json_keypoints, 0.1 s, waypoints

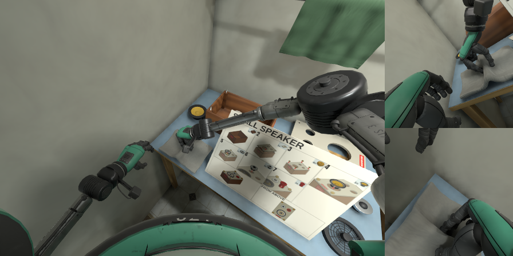R 460 31 19, 0 0 -100, 61 80 0, 25, tips 15 9 125, 24 48 125, 7 51 125, -10 40 66, -21 39 59. L 362 179 85, 38 -14 -91, -85 33 -41, 46, tips 15 -17 124, 21 -77 125, 4 -77 125, -12 -78 122, -28 -80 109. Base. Head 0 50. Camera 89 -11 626, 62 0 -79, 0 -100 -1
{"right": {"points": [460.0, 31.8, 139.2, 446.5, 13.3, 19.2, 473.9, 49.3, 19.1], "thumb": [14.9, 9.5, 124.8], "index": [24.1, 48.1, 125.0], "middle": [6.8, 51.2, 125.3], "ring": [-9.9, 40.0, 66.1], "little": [-21.3, 39.4, 59.2]}, "left": {"points": [315.9, 195.8, 194.9, 334.2, 189.7, 72.0, 390.0, 168.1, 98.9], "thumb": [15.1, -16.6, 124.3], "index": [20.8, -76.9, 125.3], "middle": [4.0, -77.2, 125.4], "ring": [-12.3, -77.6, 121.5], "little": [-27.6, -79.6, 109.1]}, "base": [0.0, 0.0, 0.000], "head": [-0.002, 0.872]}

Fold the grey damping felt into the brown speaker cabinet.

{"right": {"points": [458.9, 31.3, 135.2, 452.7, 22.0, 15.3, 464.7, 37.9, 15.1], "thumb": [16.3, 33.6, 121.3], "index": [21.4, 40.6, 121.5], "middle": [5.3, 43.2, 121.4], "ring": [-9.9, 39.9, 64.1], "little": [-21.2, 39.4, 57.7]}, "left": {"points": [316.8, 196.2, 195.1, 334.9, 189.8, 72.2, 390.2, 167.5, 98.9], "thumb": [15.3, -15.6, 124.3], "index": [21.0, -77.3, 125.5], "middle": [4.1, -77.4, 125.3], "ring": [-12.3, -77.1, 121.2], "little": [-27.2, -79.4, 109.6]}, "base": [-0.1, -0.1, 0.000], "head": [-0.005, 0.865]}
